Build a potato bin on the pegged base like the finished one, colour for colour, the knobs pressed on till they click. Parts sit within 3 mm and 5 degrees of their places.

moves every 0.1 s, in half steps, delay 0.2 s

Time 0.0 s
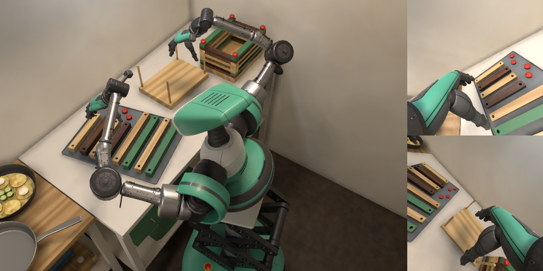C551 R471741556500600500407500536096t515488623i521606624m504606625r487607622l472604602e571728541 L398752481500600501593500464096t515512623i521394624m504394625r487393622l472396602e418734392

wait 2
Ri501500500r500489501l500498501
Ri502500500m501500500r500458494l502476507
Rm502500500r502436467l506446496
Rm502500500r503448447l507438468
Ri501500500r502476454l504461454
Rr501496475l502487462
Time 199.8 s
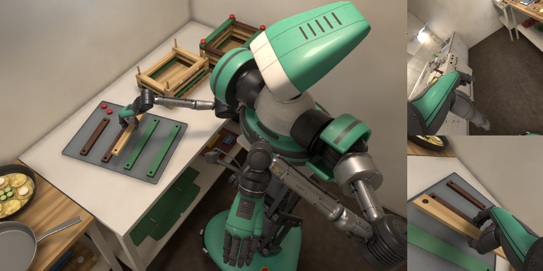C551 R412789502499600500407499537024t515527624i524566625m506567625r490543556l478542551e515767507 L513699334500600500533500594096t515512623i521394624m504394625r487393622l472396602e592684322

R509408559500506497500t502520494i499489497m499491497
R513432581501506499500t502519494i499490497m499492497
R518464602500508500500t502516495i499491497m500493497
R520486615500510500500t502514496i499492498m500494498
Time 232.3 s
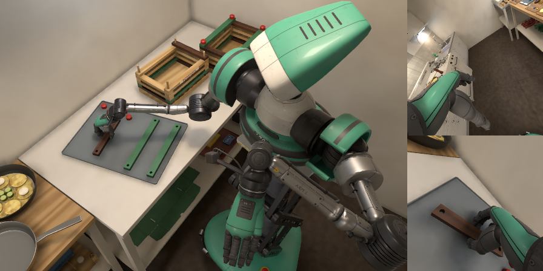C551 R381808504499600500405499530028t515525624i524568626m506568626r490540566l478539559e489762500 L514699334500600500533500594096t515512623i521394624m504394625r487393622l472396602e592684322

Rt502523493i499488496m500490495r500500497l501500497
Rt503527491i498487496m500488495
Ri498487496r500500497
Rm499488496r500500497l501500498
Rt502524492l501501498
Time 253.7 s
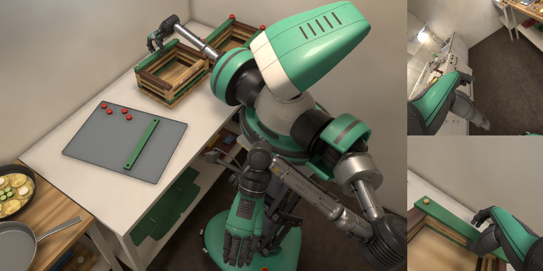C551 R435767605499600501422499562041t515519625i524575626m507574626r490540564l479539559e519740539 L513699334500600500533500594096t515512623i521394624m504394625r487393622l472396602e592684322

R486494385500490500500
R485506379499490499500
R485514376499490499500
R487520377499490499500e521524476
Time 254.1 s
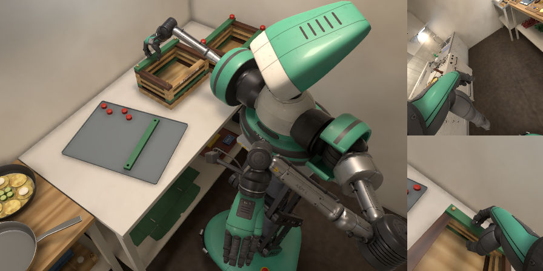C551 R433764586499600501418498558041t515519625i524575626m507574626r490540566l479539560e523745535 L514699334500600500533500594096t515512623i521394624m504394625r487393622l472396602e592684322

R485524379499490499500e517522478
R487532380499490499500e513522477
R487542383499490499500
R487548386497490500500
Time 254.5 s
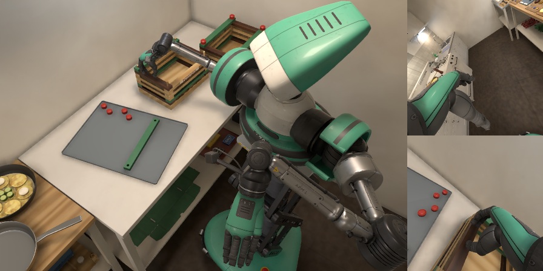C551 R429769557499600501414499551041t515519625i524575626m507574626r490540566l479539560e529752529 L514699334500600500533500594096t515512623i521394624m504394625r487393622l472396602e592684322

R486550387499490501500
R486550387500492500500
R487550389499492499500
R487550389499490499500
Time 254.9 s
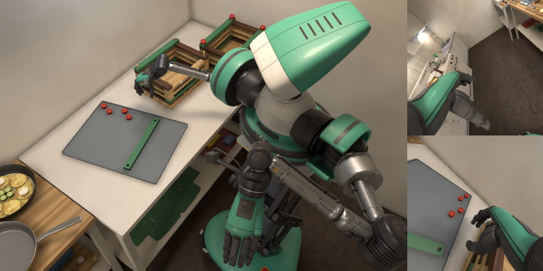C551 R427780532499600501411499545041t515519625i524575626m507574626r490540566l479539560e530757522 L513699334500600500533500594096t515512623i521394624m504394625r487393622l472396602e592684322

R487550389500490500500
R487546394500492500500
R488542403499492501500
R490534424499494501500e486512482
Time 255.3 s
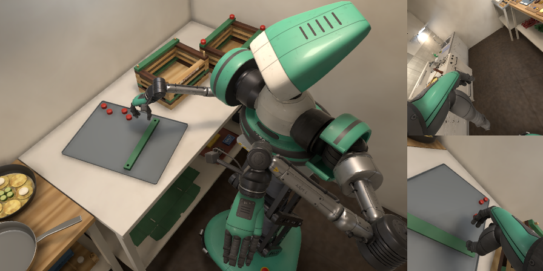C551 R424791508500600501408500539041t515519625i524575626m507574626r490540566l479539560e527762516 L513699334500600500533500594096t515512623i521394624m504394625r487393622l472396602e592684322

R495524449500496500500
R497512473
R500504492
hold
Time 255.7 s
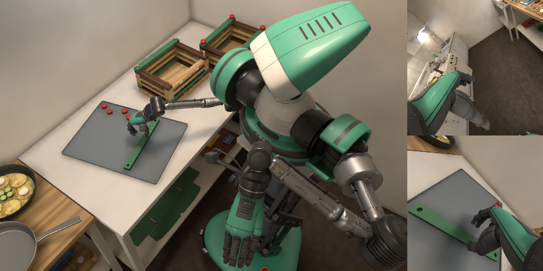C551 R422797493500600501407499536041t515519625i524575626m507574626r490540566l479539560e524764512 L513699333500600500533500594096t515512623i521394624m504394625r487393622l472396602e592684322

R500500500
hold
hold
R503504500500498500500
R503512500
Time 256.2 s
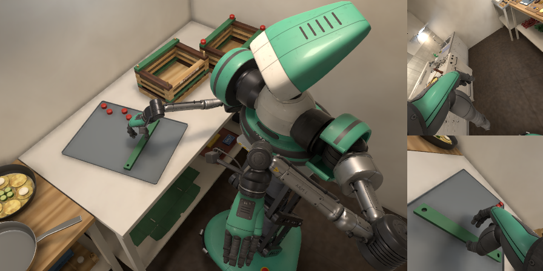C551 R422798493500600500407500535041t515519625i524575626m507574626r490540566l479539560e524764512 L513699334500600500533500594096t515512623i521394624m504394625r487393622l472396602e592684322

R504522498
R504530498
R503536500
R501538501
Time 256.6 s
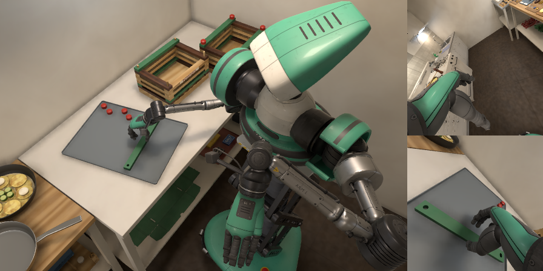C551 R423801493500600500406500535041t515519625i524575626m507574626r490540566l479539560e525764512 L514699334500600500533500594096t515512623i521394624m504394625r487393622l472396602e592684322

R501524501
R500508500
hold
hold
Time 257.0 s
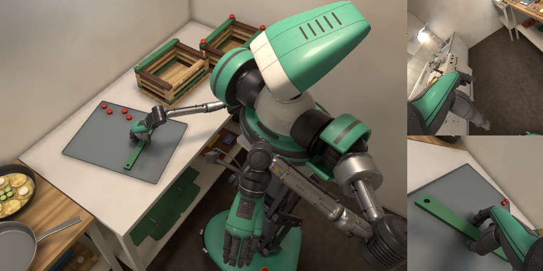C551 R423807493500600500406500535041t515519625i524575626m507574626r490540566l479539560e527765511 L513699334500600500533500594096t515512623i521394624m504394625r487393622l472396602e592684322

R500502500t500504500i500496500m500497500
R500506500t500506500i500494500m500495500
Rt500506500i500494500m500495500
Rt500506500i500493500m500494500
Rt501506499i499496499m500497499
